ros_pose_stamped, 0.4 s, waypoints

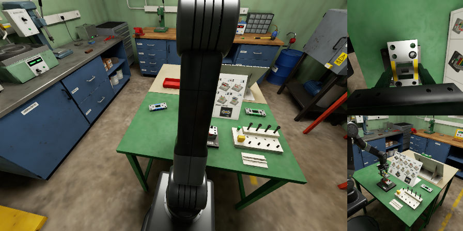R 453 -29 988, 0 0 -100, 100 0 0, 58. Base. Camera -88 15 1538, 70 13 -70, 18 -98 0
pose: {position: {x: 0.4531, y: -0.0288, z: 0.9879}, orientation: {x: -0.708, y: -0.706, z: -0.002, w: 0.001}}
gripper: {position: 0.0580}
base: {forward: 0.0000, left: 0.0000, turn_left: 0.000}

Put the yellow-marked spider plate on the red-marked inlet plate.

pose: {position: {x: 0.4382, y: -0.0819, z: 0.9737}, orientation: {x: -0.705, y: -0.709, z: 0.002, w: 0.001}}
gripper: {position: 0.0478}
base: {forward: 0.0000, left: -0.0002, turn_left: 0.000}
